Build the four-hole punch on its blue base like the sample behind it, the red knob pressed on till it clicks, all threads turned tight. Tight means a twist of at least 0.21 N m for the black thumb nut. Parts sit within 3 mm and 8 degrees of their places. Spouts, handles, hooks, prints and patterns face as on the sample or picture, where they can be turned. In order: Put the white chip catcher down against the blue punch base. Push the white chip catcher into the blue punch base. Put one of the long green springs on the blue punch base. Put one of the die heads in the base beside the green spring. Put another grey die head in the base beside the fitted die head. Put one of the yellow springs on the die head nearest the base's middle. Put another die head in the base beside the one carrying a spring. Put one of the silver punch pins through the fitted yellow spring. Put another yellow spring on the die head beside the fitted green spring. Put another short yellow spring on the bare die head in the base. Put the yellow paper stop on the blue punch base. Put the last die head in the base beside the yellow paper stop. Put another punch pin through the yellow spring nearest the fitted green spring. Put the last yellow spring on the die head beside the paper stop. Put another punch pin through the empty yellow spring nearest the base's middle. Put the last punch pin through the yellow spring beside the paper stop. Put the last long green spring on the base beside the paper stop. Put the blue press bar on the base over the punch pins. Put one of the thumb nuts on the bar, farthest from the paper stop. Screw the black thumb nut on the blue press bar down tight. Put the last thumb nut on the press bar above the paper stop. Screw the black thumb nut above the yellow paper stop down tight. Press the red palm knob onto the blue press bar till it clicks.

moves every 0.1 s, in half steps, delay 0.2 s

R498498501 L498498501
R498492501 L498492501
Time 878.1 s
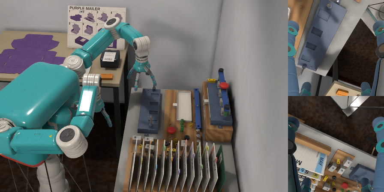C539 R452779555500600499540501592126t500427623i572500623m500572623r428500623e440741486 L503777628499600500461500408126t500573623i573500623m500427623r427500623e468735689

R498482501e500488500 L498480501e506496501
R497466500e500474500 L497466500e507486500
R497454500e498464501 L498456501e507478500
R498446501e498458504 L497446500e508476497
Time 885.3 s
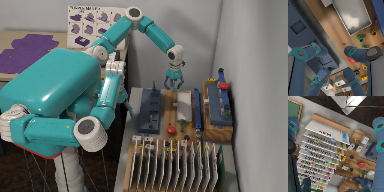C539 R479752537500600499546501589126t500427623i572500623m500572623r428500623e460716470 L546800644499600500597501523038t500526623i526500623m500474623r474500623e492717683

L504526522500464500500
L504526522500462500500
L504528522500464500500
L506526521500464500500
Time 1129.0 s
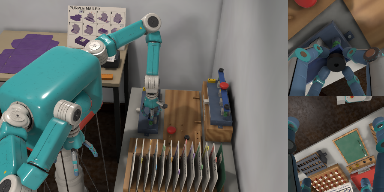C539 R443749473499600500598501519126t500427623i572500623m500572623r428500623e409729419 L516821613499600501514501401033t500523623i523500623m500477623r476500623e513715663

L498498501500390500500
L498498501500388500500e498506504
L498498501499390498500
L500496500499392498500
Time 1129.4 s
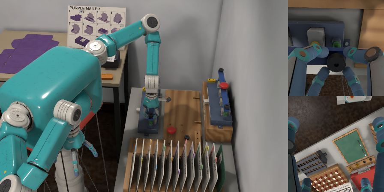C539 R443749473499600500598501519126t500427623i572500623m500572623r428500623e409729419 L516821613499600501581501441035t500524623i524500623m500476623r476500623e512717665

L498498501500392500500
L498498501500392500500
L500498500500390500500
L499498498500390500500e500504503
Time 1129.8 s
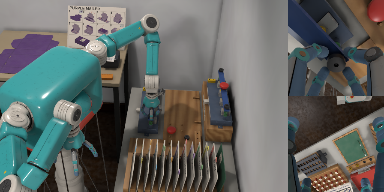C539 R443749473499600500598501519126t500427623i572500623m500572623r428500623e409729419 L516821613499600501598500520035t500524623i524500623m500476623r476500623e511719667

L500496500500390497500
L498496501500390497500
L498498501500390500500
L498498501498390501500
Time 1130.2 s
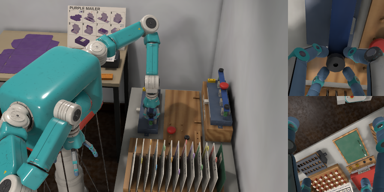C539 R443749473499600500598501519126t500427623i572500623m500572623r428500623e409729419 L516821613500600501551499586035t500524623i524500623m500476623r476500623e510720668

L498498501499390498500e498504501
L498498501499390498500
L499498498499392498500
L498498501500390500500
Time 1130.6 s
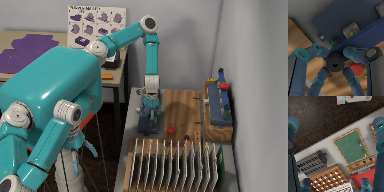C539 R443749473499600500598501519126t500427623i572500623m500572623r428500623e409729419 L516821613500600501470499595035t500524623i524500623m500476623r476500623e510721669

L498498501500392500500
L500498500500390500500e500502503
L500498500499390498500
L500498500499390498500
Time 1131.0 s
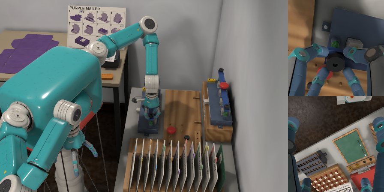C539 R443749473499600500598501519126t500427623i572500623m500572623r428500623e409729419 L516821613499600501409499542035t500524623i524500623m500476623r476500623e509723670

L498498501499392498500
L498496501500390500500
L498496501500390500500t500496500i496500500m500504500r504500500e498504501
L498498501499390498500i495500500r505500500
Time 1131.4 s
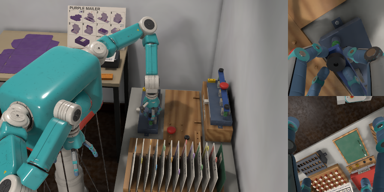C539 R443749473499600500598501519126t500427623i572500623m500572623r428500623e409729419 L516821613500600501408500461035t500524623i524500623m500476623r476500623e508725671

L499498498499398498500t500496500i495500500m500505500r505500500
L498498501500436500500t500496500i495500500m500505500r505500500
L498498501500484500500t500496500i495500500m500505500r505500500
L500498500500544500500t500499499i498500499m500501499r501500499
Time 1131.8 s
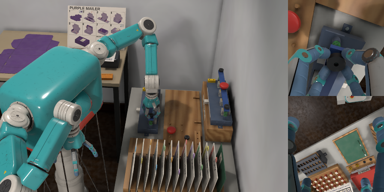C539 R443749473499600500598501519126t500427623i572500623m500572623r428500623e409729419 L516821613500600501461500408026t500520623i520500623m500480623r480500623e508726671

L498498501500588500500t500494497i489500495m500509496r509500496e506492491
L498498501500606500500t500488494i482500490m500517491r518500491
L498498501500610500500t500485492i477500487m500521488r522500488
L498496501501612502500
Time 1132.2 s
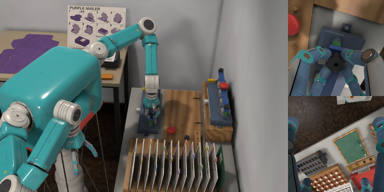C539 R443749473499600500598501519126t500427623i572500623m500572623r428500623e409728419 L516821613500600501428500430022t500518623i518500623m500483623r483500623e508724671

L498496501501610502500
L498496501500610500500
L498496501500610500500e504490495
L498496501500610500500
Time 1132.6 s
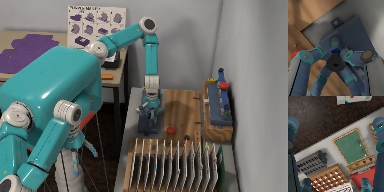C539 R443749473499600500598501519126t500427623i572500623m500572623r428500623e409729419 L516821613499600501400499507020t500517622i517500623m500484622r484500622e509724670

L498496501501610502500
L498496501501610502500
L498496501500610500500e504490495
L498496501500610500500
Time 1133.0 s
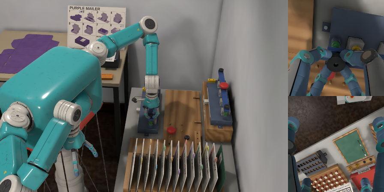C539 R443749473499600500598501519126t500427623i572500623m500572623r428500623e409729419 L516821613499600501438499579020t500517622i517500623m500484622r484500622e510722669

L498496501500612500500
L498496501500610500500
L500496503502608499500
L500496503502610499500e506490491
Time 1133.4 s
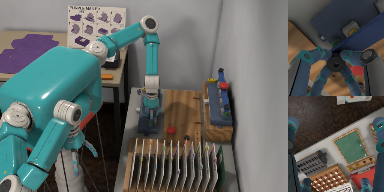C539 R443749473499600500598501519126t500427623i572500623m500572623r428500623e409729419 L516821613499600500518500598020t500517622i517500623m500484622r483500622e510721668

L500496503501612502500
L500496503501610502500
L500496503500610500500
L500496503500608500500
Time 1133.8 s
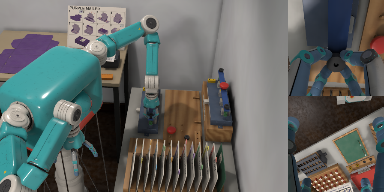C539 R443749473499600500598501519126t500427623i572500623m500572623r428500623e409729419 L516821613499600501585500553020t500517622i517500623m500483622r483500622e511719666

L500496503500610500500e504490489
L500496500500610500500
L500496500500610500500
L500496500500610500500t500489494i482501490m500516492r517501490
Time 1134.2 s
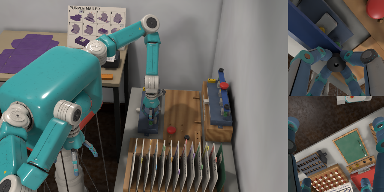C539 R443749473499600500598501519126t500427623i572500623m500572623r428500623e409729419 L515821613499600500596501473020t500517622i517500623m500484622r483500622e512717665

L500496500500610500500i482501490r517501490e506488488
L500496500500610500500i482501490r517501490
L500496500500604500500t500491496i486501493m500512494r514501493
L500496500500564500500t500497499i495500498m500504498r505500498
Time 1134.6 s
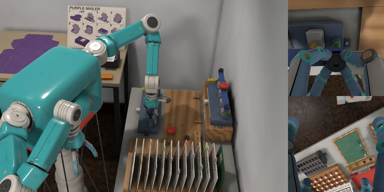C539 R443749473499600500598501519126t500427623i572500623m500572623r428500623e409729419 L516821613499600501544501410021t500517622i517500623m500483622r483500622e513715663

L500496500500524500500t500501500i501500500m500499500r499500500
Lt500502500i502500500m500498500r498500500
Lt500503500i503500500m500497500r497500500
Lt500503500i503500500m500497500
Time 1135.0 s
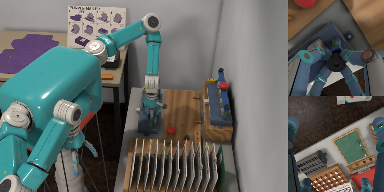C539 R443749473499600500598501519126t500427623i572500623m500572623r428500623e409729419 L516821613499600501506501400024t500519623i519500623m500482623r481500623e514714662

Lt500502500r498500500
L498498501500492500500i503500500m500498500r497500500
L498498501500454500500t500501500m500498500
L498498501500412500500t500502500i502500500m500498500
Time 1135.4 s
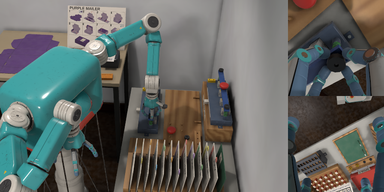C539 R443749473499600500598501519126t500427623i572500623m500572623r428500623e409729419 L516821613499600500507501400030t500522623i521500623m500479623r479500623e513714662

L497498502500394500500
L498498501500390497500i501500500r499500500e498506507
L498498501500392497500m500499500
L499496498500390500500
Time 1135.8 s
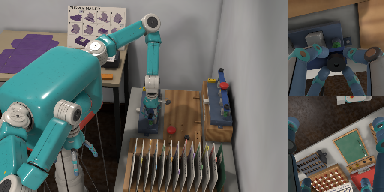C539 R443749473499600500598501519126t500427623i572500623m500572623r428500623e409729419 L516821613499600501566501425033t500524623i524500623m500477623r477500623e512716664

L498498501500388500500
L498498501499390498500
L498496501499392498500
L498496501500390500500e498504504
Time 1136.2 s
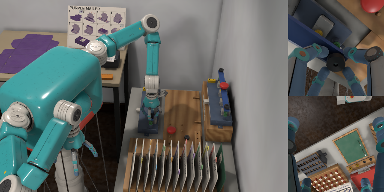C539 R443749473499600500598501519126t500427623i572500623m500572623r428500623e409729419 L516821613500600501600500509034t500524623i524500623m500476623r476500623e511719666

L498498501500390500500
L500498500499390498500
L500498500499390498500
L500498500500390500500
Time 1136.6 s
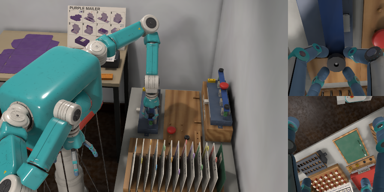C539 R443749473499600500598501519126t500427623i572500623m500572623r428500623e409729419 L516821613500600501568500573034t500524623i524500623m500476623r476500623e511720667

L498498501500390500500e500502500
L498498501499390498500
L499496498499390498500
L498496501500390500500
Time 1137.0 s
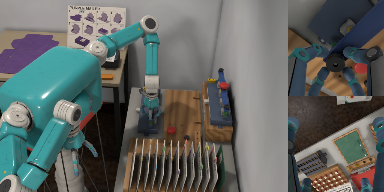C539 R443749473499600500598501519126t500427623i572500623m500572623r428500623e409729419 L516821613500600501492499600034t500524623i524500623m500476623r476500623e510721668

L498498501500390500500
L500498500499390498500
L498498501499390498500e498502501
L498498501500390500500
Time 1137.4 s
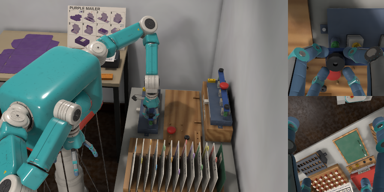C539 R443749473499600500598501519126t500427623i572500623m500572623r428500623e409729419 L516821613499600501420499560034t500524623i524500623m500476623r476500623e509723670

L500496500500390500500
L498498501499390498500
L498498501499390498500
L498498501500390500500t500497500i496500500m500503500r503500500
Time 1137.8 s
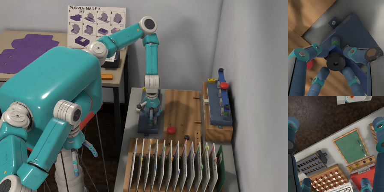C539 R443749473499600500598501519126t500427623i572500623m500572623r428500623e409729419 L516821613500600501402500481034t500524623i524500623m500476623r476500623e509724670

L500498500500390500500i495500500m500504500r504500500e502500499
L499498498499398498500t500496500i495500500r504500500
L499496498499438498500t500496500i495500500m500504500r504500500
L498498501500486500500i495500500m500504500r504500500
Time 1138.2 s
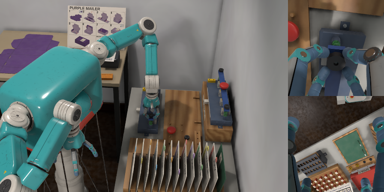C539 R443749473499600500598501519126t500427623i572500623m500572623r428500623e409729419 L516821613499600501448500415029t500521623i521500623m500479623r479500623e508725671

L498498501500542500500t500501500i500500499m500504500r499500500
L498498501500588500500t500497499i494500497m500505498r505500498
L498498501500608500500t500490496i485500493m500512494r514500494
L498498501501610502500t500486493i479500489m500519489r520500489
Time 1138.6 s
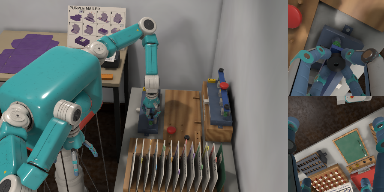C539 R443749473499600500598501519126t500427623i572500623m500572623r428500623e409729419 L516821613500600500443500418025t500520623i519500623m500481623r480500623e508725671

L498496501503610500500t500490495i483500491m500514492r515500492
L498496501500610500500m500514493r514500493e504490495
L498496501500610500500t500491496i484500492m500512494r513500494
L498496501500608500500t500491495m500514493r514500493
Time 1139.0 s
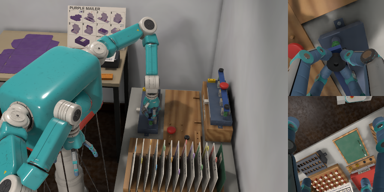C539 R443749473499600500598501519126t500427623i572500623m500572623r428500623e409729419 L516821613500600501401500487021t500518622i517500622m500483622r483500622e509724670

L498496501501610502500t500490495i482500491m500515492r515500492
L498496501501612502500
L498496501500610500500t500489495i481500490m500516492r516500492e504490495
L498496501500610500500t500488493i479500488m500518490r518500490
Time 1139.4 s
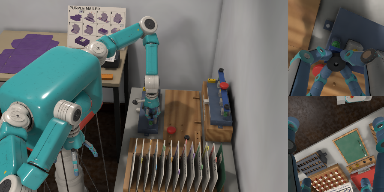C539 R443749473499600500598501519126t500427623i572500623m500572623r428500623e409729419 L516821613499600501424499565021t500518622i517500622m500483622r483500622e509723669

L498496501500610500500t500487493i478500487r519500489
L500496503500610500500t500489495i481500490m500516492r516500492
L500496503500612500500t500492496i485500492m500512494r513500493
L498496501502610499500t500491496i484500492m500514493r514500493e506490491
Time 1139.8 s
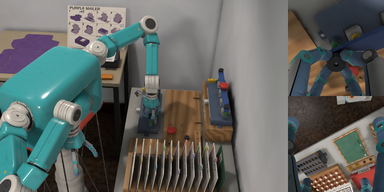C539 R443749473499600500598501519126t500427623i572500623m500572623r428500623e409729419 L516821613499600500497500600021t500517622i517500622m500483622r483500622e510721668

L498496501502610499500t500489494i481500490m500516491r516500491
L500496503501610502500t500488494i479500489m500518491r519500490
L500496503501610502500t500491496i485499492m501512494r513499493
L500496500500610500500i484499492m501513494r514499493
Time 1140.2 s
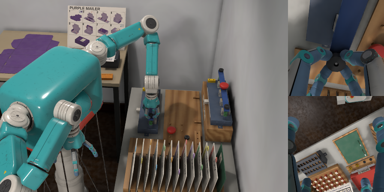C539 R443749473499600500598501519126t500427623i572500623m500572623r428500623e409729419 L515821613500600501572500569021t500517622i517500622m500483622r483500622e511719667

L500496500500610500500t500489494i482499490m501516492r517499491e506488491
L500496500500610500500t500490495i484499491m501513493r515499492
L500496500500610500500t500491495i485499492m501512494r514499493
L500496500500610500500t500491496i485499492r513499494
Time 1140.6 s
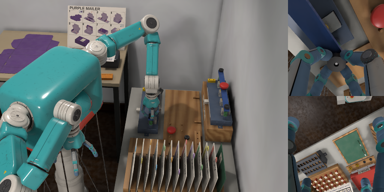C539 R443749473499600500598501519126t500427623i572500623m500572623r428500623e409729419 L515821613500600501600501493021t500517622i517500622m500483622r483500622e512718665

L500496500500610500500t500490495i482499491m501514493r516499492
L500496500500610500500t500488494i480499489m501517491r518499491e506486488
L500496500500612500500t500487493i478499488m501519490r520499489
L500496500501604502500t500490495i483499491m500514493r515499492
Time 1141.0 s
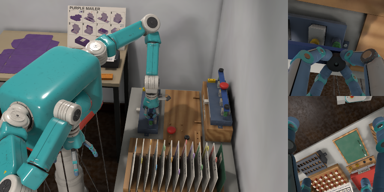C539 R443749473499600500598501519126t500427623i572500623m500572623r428500623e409729419 L516821613500600501562501421021t500518622i517500622m500483622r483500622e513716663

L498496501500566500500t500497499i494500498m500505498r505500498
L498496501500526500500t500501500i501500500m500499500r499500500
Lt500502500i502500500m500498500r498500500
Lt500503500i503500500m500497500r498500500
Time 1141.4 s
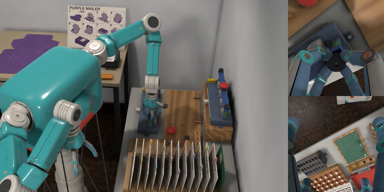C539 R443749473499600500598501519126t500427623i572500623m500572623r428500623e409729419 L516821613500600500507500400022t500518623i517500623m500483622r482500622e513714662

Li503500500r498500500
Lm500498500
L497498500500494500500t500501500i503500500m500498500r498500500
L499498498500454500500t500502500i503500500m500497500r498500500
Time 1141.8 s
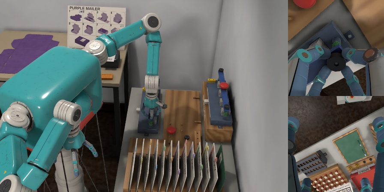C539 R443749473499600500598501519126t500427623i572500623m500572623r428500623e409729419 L516821613499600501505501400029t500522623i521500623m500479622r479500623e513714662

L500498500499412498500
L500498503499394498500r498500500
L497498502500390500500
L498498501500390500500m500499500e498506504
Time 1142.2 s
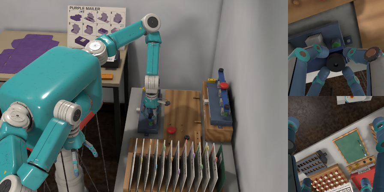C539 R443749473499600500598501519126t500427623i572500623m500572623r428500623e409729419 L516821613500600500556500417033t500523623i524500623m500477622r477500623e513716664

L500498500500390500500m500499500
L500496500499390498500
L498498501500390497500m500500501
L498498501500392500500
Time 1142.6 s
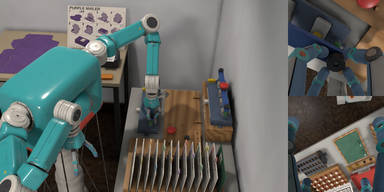C539 R443749473499600500598501519126t500427623i572500623m500572623r428500623e409729419 L516821613500600500599500487034t500524623i524500623m500476622r476500623e512718666

L497498500500392500500
L500498500500390500500e500502503
L500498500499390498500
L498498501499390498500
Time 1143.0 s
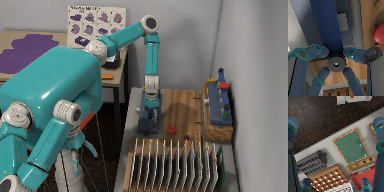C539 R443749473499600500598501519126t500427623i572500623m500572623r428500623e409729419 L516821613499600501577500564034t500524623i524500623m500476623r476500623e511719667

L497498502500392500500
L498496501500390500500
L500496500499390498500t500497500i496500500m500505499r503500500
L500498500499390498500t500496501i495500500m500506500r504500501e498506501
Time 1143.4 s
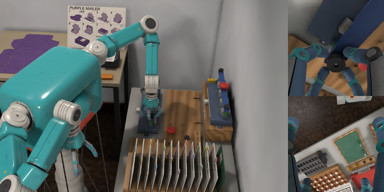C539 R443749473499600500598501519126t500427623i572500623m500572623r428500623e409729419 L515821613499600501504499600034t500524623i524500623m500476623r476500623e510721668

L498498501500398500500
L499498498500436500500t500495500i495500500m500505500r505500500
L498498501500484500500t500494500i495500500m500501500r506500500
L498498501500542500500t500499499i499500499m500502499r502500499
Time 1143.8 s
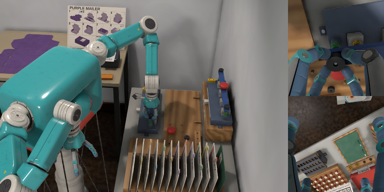C539 R443749473499600500598501519126t500427623i572500623m500572623r428500623e409729419 L515821613500600501440499580026t500519624i519500623m500480624r480500624e510722669

L500498500500584500500t500490495i486500493m500516492r514500493
L500498500500600500500t500482489i475500484m500529483r526500484
L498498501500604500500t500480488i472500482m500530481r528500482e506488491
L498496501500608500500t500479487i470500479m500531478r529500480
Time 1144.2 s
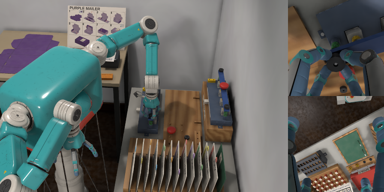C539 R443749473499600500598501519126t500427623i572500623m500572623r428500623e409729419 L516821613500600501485499599021t500517622i517500622m500483623r483500622e510722669

L498496501501608502500t500478486i469500478m500532477r530500479
L498496501501608502500
L498496501500608500500
L498496501500608500500
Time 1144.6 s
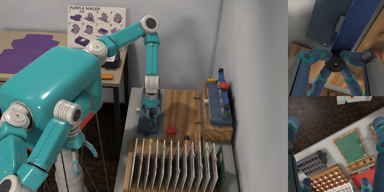C539 R443749473499600500598501519126t500427623i572500623m500572623r428500623e409729419 L516821613499600501560500580020t500516622i516500622m500483622r483500622e511720667

L498496501500604500500
L498496501500566500500
L495496494500528500500t500482488i474500482r534500477
Lt500483489i476499483r534499477
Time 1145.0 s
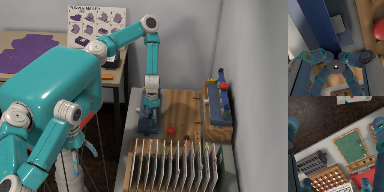C539 R444749473499600500598501519126t500427623i572500623m500572623r428500623e409729419 L516821614500600501596500528019t500513621i512500620m500480623r480500623e511719667

hold
L492496493498512501500i475499483m499536476r534499477
L492496493498548501500i475498483m499536476r534498477e506494491
L492496493500588500500i475498483m499536475r534498477e509488486
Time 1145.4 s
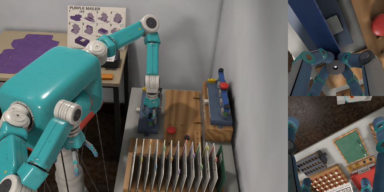C539 R444749473499600500598501519126t500427623i572500623m500572623r428500623e409729419 L516821614500600501597500523020t500513621i513500621m500480623r480500623e511719667

L495496496500606500500i473498481m499535474r533498476
L499496498501602502500t500479487i471498480m499533476r532498478
L500496500500566500500i470498479m499533476r532498478
L495496496500526500500i474498482m499533476r534498477
